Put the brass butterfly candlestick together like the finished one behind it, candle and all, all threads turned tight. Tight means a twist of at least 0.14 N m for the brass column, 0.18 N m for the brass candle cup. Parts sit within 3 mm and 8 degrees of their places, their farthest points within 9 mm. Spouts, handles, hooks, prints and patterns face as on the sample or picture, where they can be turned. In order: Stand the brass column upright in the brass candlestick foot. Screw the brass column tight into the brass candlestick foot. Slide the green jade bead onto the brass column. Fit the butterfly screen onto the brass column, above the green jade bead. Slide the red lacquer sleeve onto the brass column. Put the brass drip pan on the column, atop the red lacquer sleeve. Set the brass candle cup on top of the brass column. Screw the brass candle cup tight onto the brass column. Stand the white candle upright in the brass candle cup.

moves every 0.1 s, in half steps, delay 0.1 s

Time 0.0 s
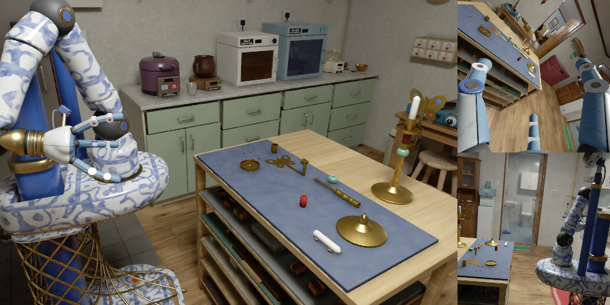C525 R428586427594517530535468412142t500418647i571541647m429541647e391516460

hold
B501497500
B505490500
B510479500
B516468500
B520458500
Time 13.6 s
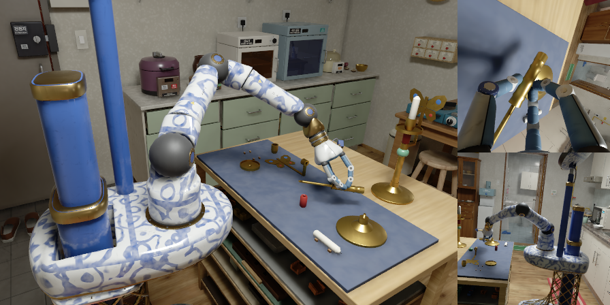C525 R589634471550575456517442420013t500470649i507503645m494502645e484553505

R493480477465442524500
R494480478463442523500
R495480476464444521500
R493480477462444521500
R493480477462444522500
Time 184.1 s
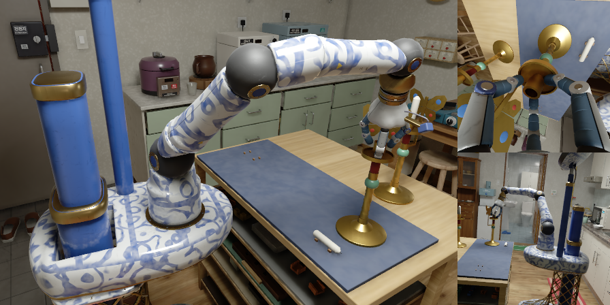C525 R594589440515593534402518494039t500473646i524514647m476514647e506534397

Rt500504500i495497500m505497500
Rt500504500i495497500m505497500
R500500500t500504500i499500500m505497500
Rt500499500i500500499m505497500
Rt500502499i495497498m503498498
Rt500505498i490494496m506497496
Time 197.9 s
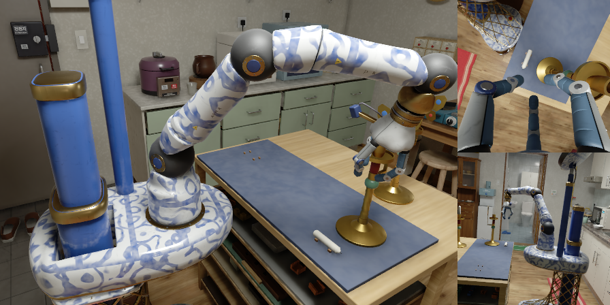C525 R578597416480593531590504544040t500472646i525514647m476514647e510530408

R503612499522494510500
R503612497524494511500
R501608498522496510500
R498596505516498507500
R492576514511498505500
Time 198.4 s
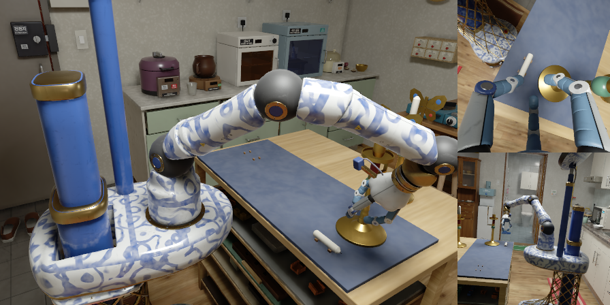C525 R578626416469582548587504549040t500472646i525514647m476514647e521547398

R491550516
R492530514
R494512508
hold
hold
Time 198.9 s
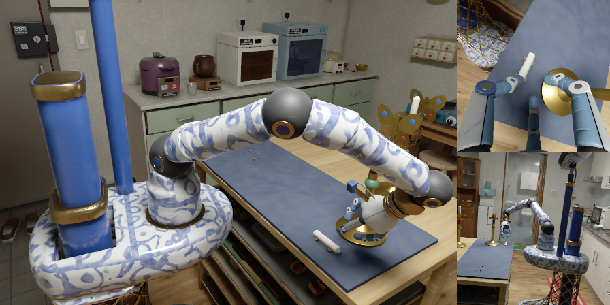C525 R576638419466579552586504550040t500472646i525514647m476514647e524552395

Rt500490501i495497501m505497501
Ri496498501m504498501
Rt500490500i496498501m504498501
Rt500493500i495498501m505497501
R500500500i495497500m505497500
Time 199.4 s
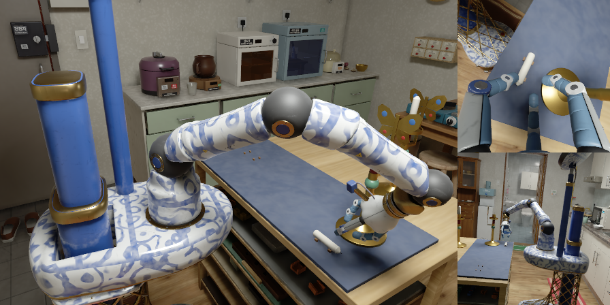C525 R576638419467579552586504550041t500462647i521512648m480512648e524552396

Ri494497500m506497500
Ri493496498m507496498
Ri493496498m507496498
Ri493496498m507496498
Ri493496498m507496498
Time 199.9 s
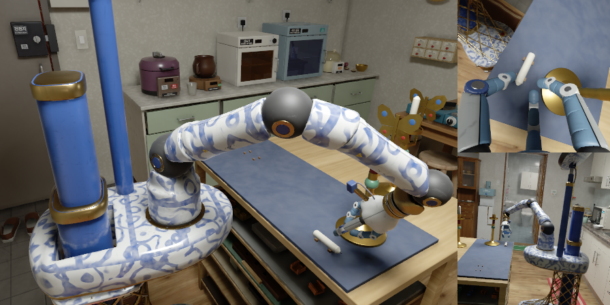C525 R576638419467579552586504550029t500459647i512507647m489507647e524552396

Ri493496498m507496498
Ri495497498m505497498
R497502501
R492516508
R485532515
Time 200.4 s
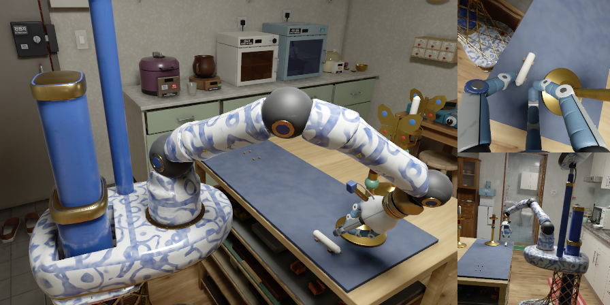C525 R575639419467579552586504550021t500459647i507503646m494503646e524552395

R478548525502500501500
R473556532
R478550530
R487532520
R494516508
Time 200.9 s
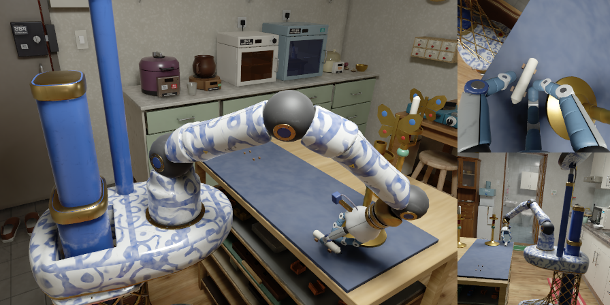C525 R570651426466578552586504550021t500459647i507503645m494503646e524554395

hold
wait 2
R500502500
R500504500
R500508500
R500510500
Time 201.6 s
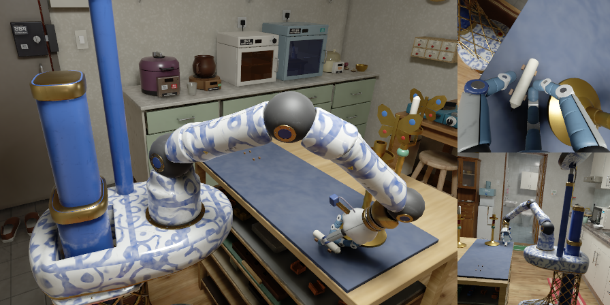C525 R570652427466578552586504550021t500459647i507503645m494503646e525554395

R500510500
R500508500
R500508500
R500498500m503500499
Rm503500499
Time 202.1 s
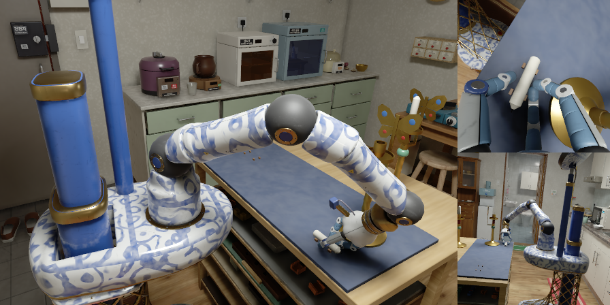C525 R570654426467578552586503550020t500459647i508502646m496502644e526556395

Rm502500499
Rm502500499
Rm501500499
hold
R496498498
R489498495
R489498495
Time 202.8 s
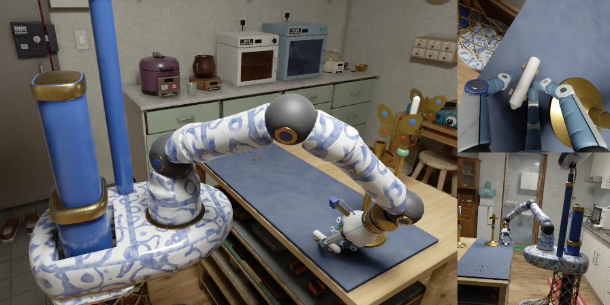C525 R569654426466578552586504550021t500459647i507503646m494502645e525555395

hold
R498500499500500500500m503497499
Rm505495498
R498500499m507493496
Rt500513501m502497499
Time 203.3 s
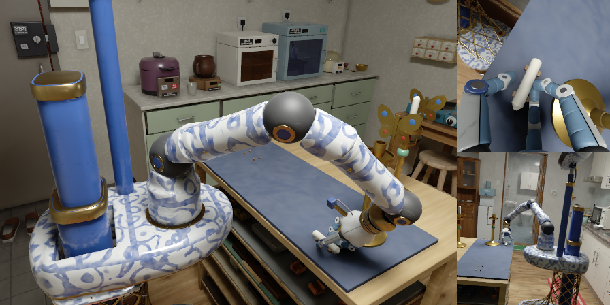C525 R568654426467578552586503550021t500459647i508503646m495504645e524554394

Rt500512501
Rt500517499m501499499
Rt500518496
Rt500518496m501498499
Rt500517496m501496498
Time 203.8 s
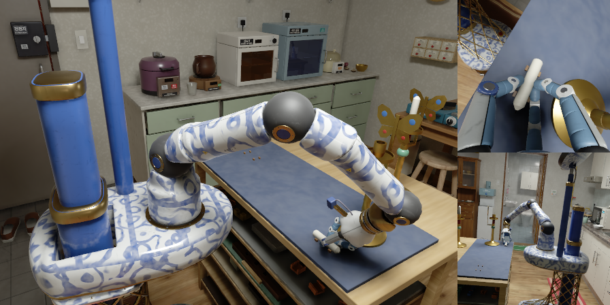C525 R568654426467578552586503550012t500475647i508505646m495506646e524554394

Rt500517496m503491496
Rt500518495m504487494
Rt500518494m505484493
Rm507483491
Rm508483491
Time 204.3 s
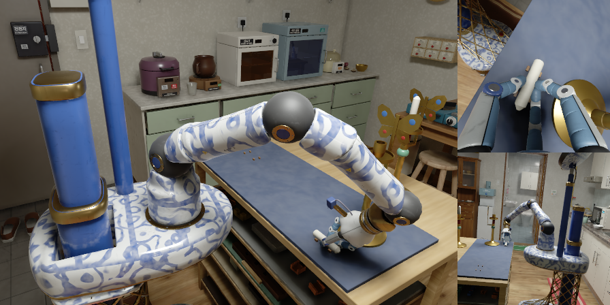C525 R568654426466578552586504550012t500477649i508506647m495507646e524554394

hold
hold
R501484503501502498500
R499462506498500495500
R490426522491498481500
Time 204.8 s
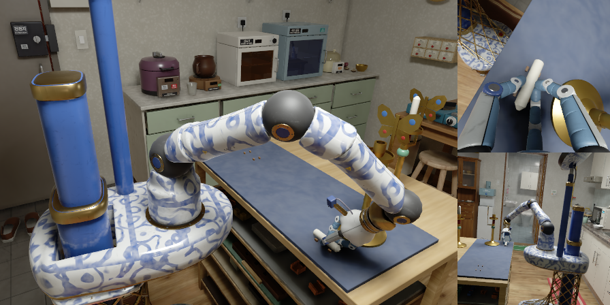C525 R568652426467579552587503550011t500477649i508506647m495507645e524553394

R480400541483494464500i495495497m501492497
R469384561474490449500m502488496
R465384570469486442500i494494496m504485494
R468386567465484441500i492489493m507483492
R475386561462482444500i491485491
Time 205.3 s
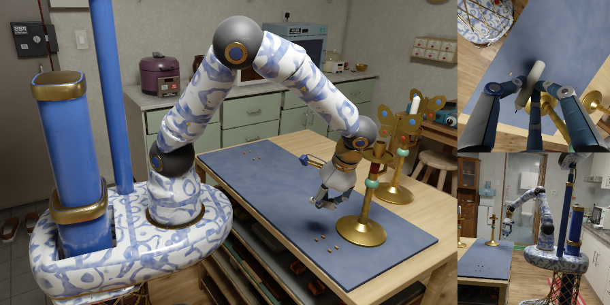C525 R563625438498594533579481559012t500478649i507507646m494508646e500523410

R493386551458482446500i492483491m508483491
R510388542455484449500
R530390526454484451500
R544390515452484455500
R555396505451486458500e460504546
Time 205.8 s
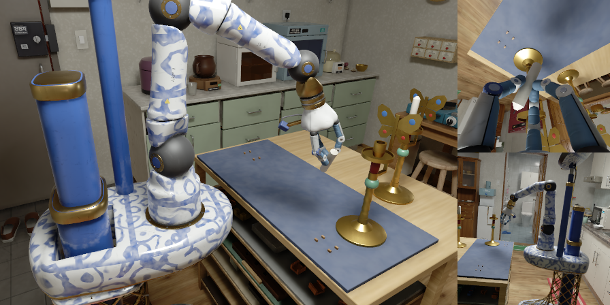C525 R566596448541591498557476579010t500476650i507501644m493505646e466510440

R560404498452490461500e482504536
R563410495452492466500e503502523
R569418493453492468500
R573452482466496478500
R572480475480498487500e594502386
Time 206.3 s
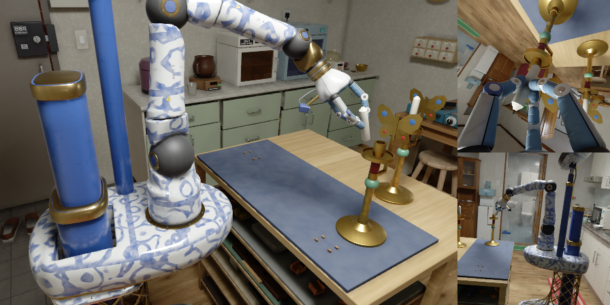C525 R583571447568567469544496590010t500476650i506496643m493504646e462510447

R559496471492500492500e584510389
R539502482e556512433
R518504495499500497500e525506474
R506504496e508502492
hold
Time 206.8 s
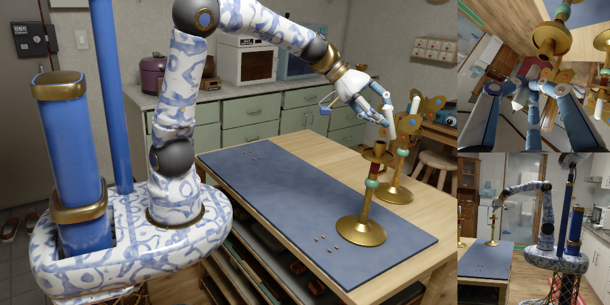C525 R594571442571562466544499590010t500476650i506496643m493504646e479512427

hold
hold
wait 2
R500500500502500505500
R500500500505500513500
R504498502511500525500
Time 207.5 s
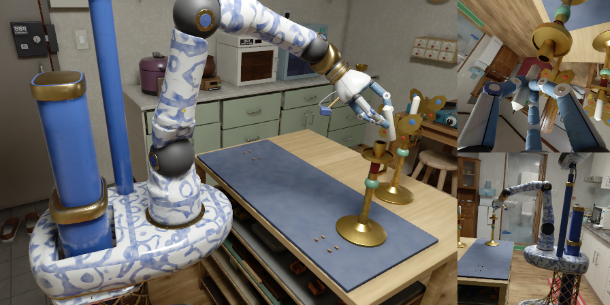C525 R594571442569564466544500590010t500476650i506496643m493504646e480512427

R505498502516500538500
R508500501520500544500
R506502501517500540500
R504504502513500530500
R502506501507500518500
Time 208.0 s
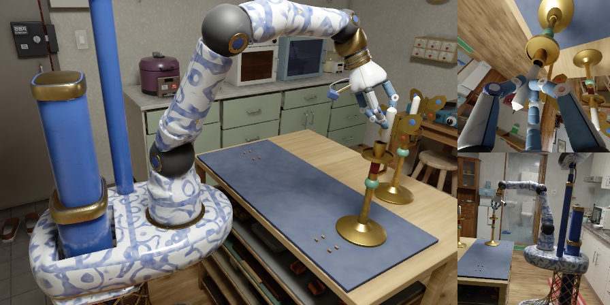C525 R594572443545586477544501590010t500476650i506496643m493504646e495518416

R500508500
R500510500
R500512500
R503516499
R504518500
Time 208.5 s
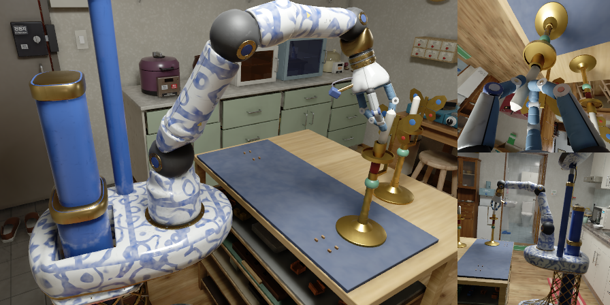C525 R594574443540589478544502590009t500477650i504495641m493504646e499521415

R503516499i501509504m503498499
R498512499m503503500
R498512499m503503500
Re506504492
Ri500502501
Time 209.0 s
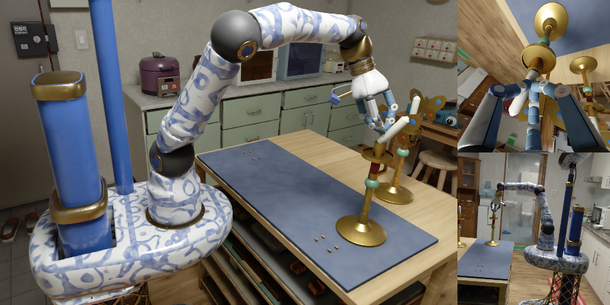C525 R594578443540589479544502590000t500489646i504500643m493505646e499521415

hold
R500500500
hold
R499498502
R496496505
R496496505
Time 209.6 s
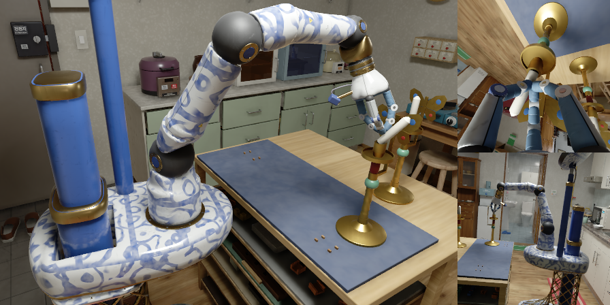C525 R594578443540589479544502590000t500490645i504501644m493505646e500522414

hold
hold
Rt500498500
Rt500489500
Rt500489500
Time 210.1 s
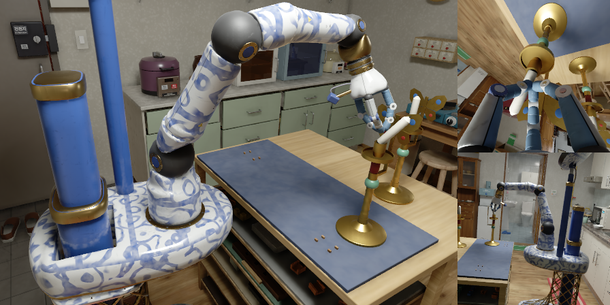C525 R594577443540589479544502590001t500489645i505502644m492504646e499521414

Rt500487501
Rt500484502
Rt500484502
Rt500484501
hold
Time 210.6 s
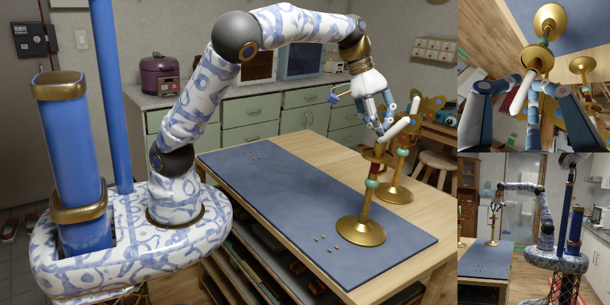C525 R594577443540589479544502590016t500466647i506502645m493503646e499521414

hold
hold
hold
R500498500504492500500
R502494496511482500500
R501490492522468501500
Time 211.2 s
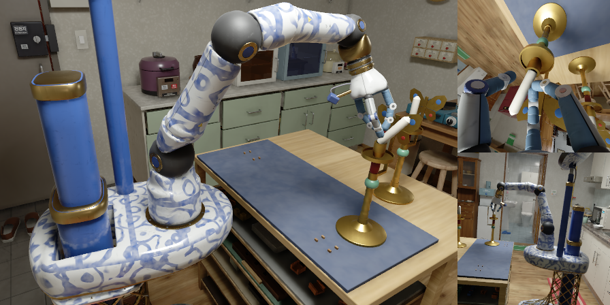C525 R594577444540589480542501591021t500458647i506502645m493503646e499521413

R504488491527456499500
R505486489528452495500e489534412
R504486491527458494500
R503490493519470495500
R502494496512482497500
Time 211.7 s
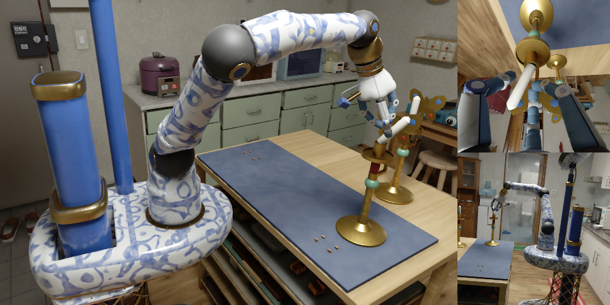C525 R595574442544589514509480598021t500458647i506502645m493503646e496527396

R500498500505492498500
hold
hold
hold
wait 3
R506500501
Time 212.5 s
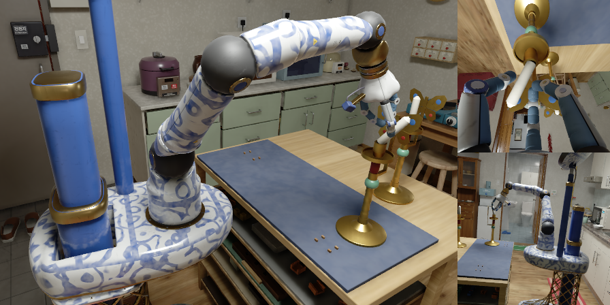C525 R595573442544587522500475597021t500458647i506502645m493503646e496530392

R513502499
R518506499
R520506500
R516506498
R512504497
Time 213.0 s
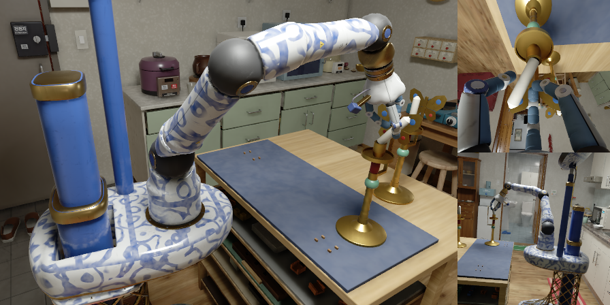C525 R599575442543587522500475597021t500458647i506502645m493503646e499531392

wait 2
R500500500
hold
Rt500511500
Rt500507504
Rt500516499
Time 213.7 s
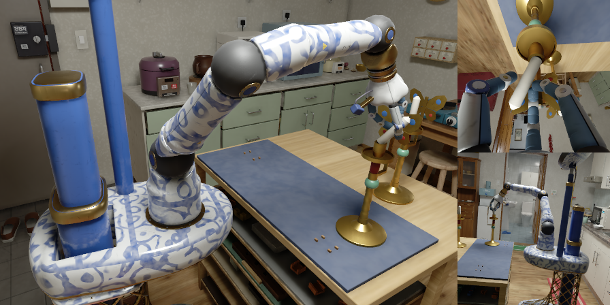C525 R600575441544587522500475597018t500463647i506502645m493503646e500532393

Rt500518497
Rt500521494
Rt500520494i497499499
Rt500520494i495496497m506494496
Rt500520493i493491495m508489493
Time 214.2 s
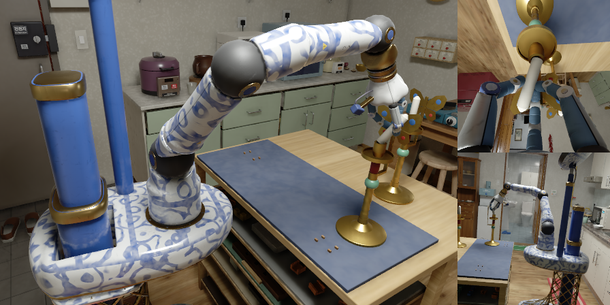C525 R600575441544587522500475597013t500477648i506507646m493508647e500532392

Rt500520492i491487492m509484491
Ri491484491m508482491
Ri492483491
hold
hold
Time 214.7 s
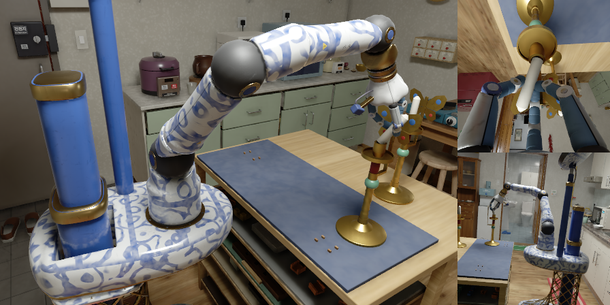C525 R600575441544587522500475597011t500476649i506505645m493506646e500532393

R502496501501500498500
R503490499
R503484499498500495500
R501484498498500490500
R490486498494500478500
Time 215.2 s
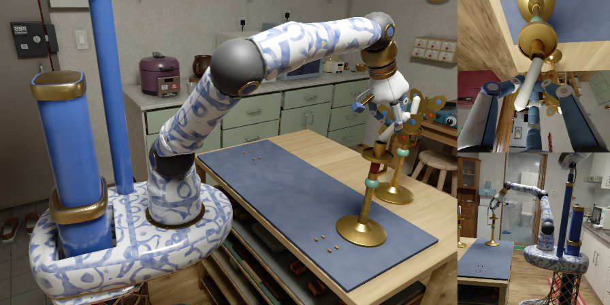C525 R600573441546586522499476597011t500475649i506504645m493505646e500531393

R478490501489500467500
R468492503483500455500
R467494505482500451500e395450526
R472498505482500457500e408454545
R481502505485500465500e427458562
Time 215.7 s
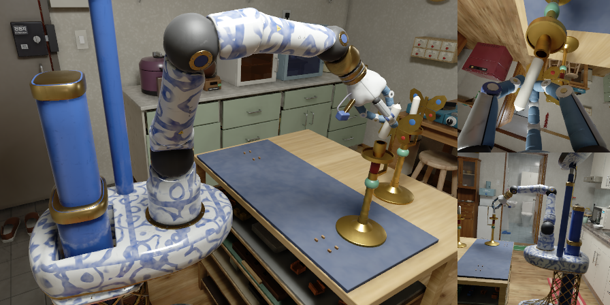C525 R595569441573567512494489599011t500475649i506504645m493505646e480522395

R489506504489500475500e451468561
R495508502495500487500e473478547
R500504500498500495500e489490524
hold
hold
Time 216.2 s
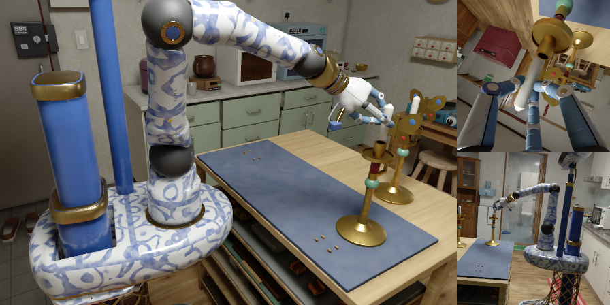C525 R593570442583555507493497600011t500475649i506504645m493505646e469514408

hold
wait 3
R499502502
R500506504
R499508506
R500510504
